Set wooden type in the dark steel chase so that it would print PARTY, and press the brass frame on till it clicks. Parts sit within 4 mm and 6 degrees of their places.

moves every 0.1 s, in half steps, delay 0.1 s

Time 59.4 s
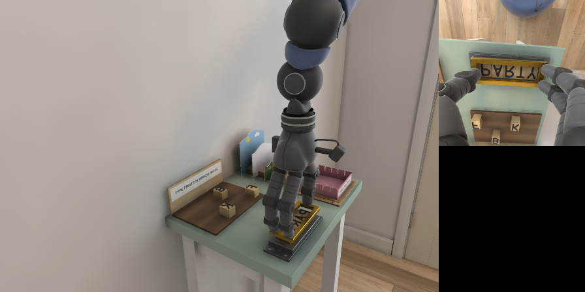C521 R537585384501600499439500421099t500436677i515558678m485558678e599440451

R499502496
R499504498
R499504498
R501504497
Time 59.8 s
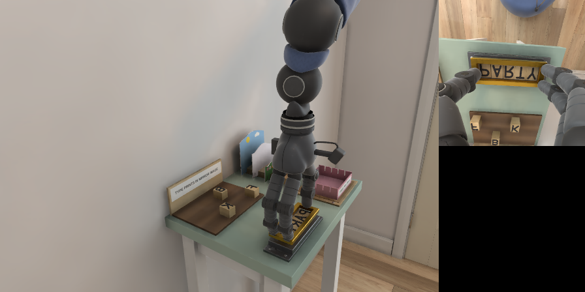C521 R537586384501600500439500421099t500436677i515558678m485558678e598441451

R501504497
R501504497
R499502496
R499500496
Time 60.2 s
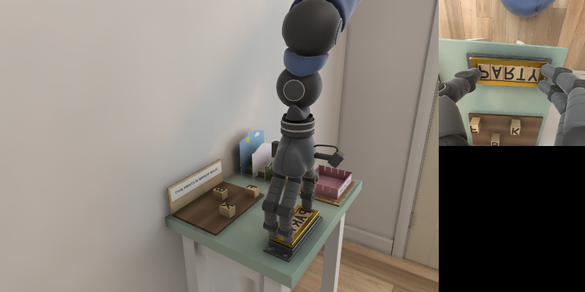C521 R537588384501600499439500421099t500436677i515558678m485558678e597442452

hold
hold
R502500499t500518500i500486500m500486500
R504500501t500510500i500494500m500494500
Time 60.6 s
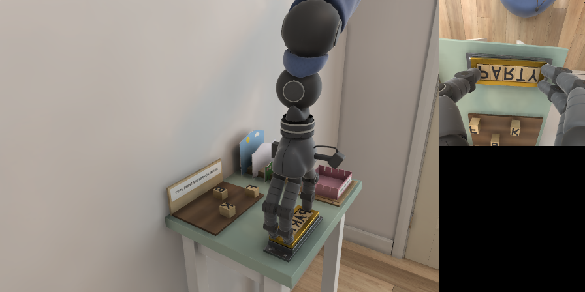C521 R537588384501600500439500421099t500436677i515558678m485558678e597442452

R505500502t500501500i500503500m500503500
Rt500497500i500506500m500506500
R503504501i500506500m500506500
R502510499t500496500i500506500m500505500
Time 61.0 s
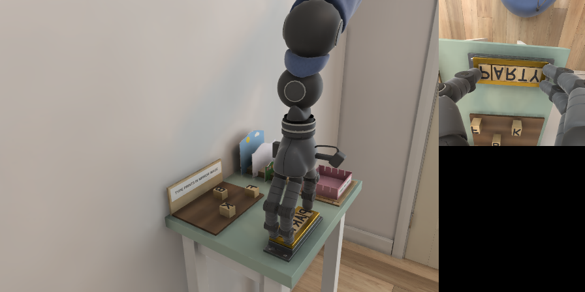C521 R538588384501600500439500421103t500436677i515562678m485562678e598443452

R501514497
R501518496t500497500i500505500m500504500e490512501
R499522496
R499524498t500497500i500506500
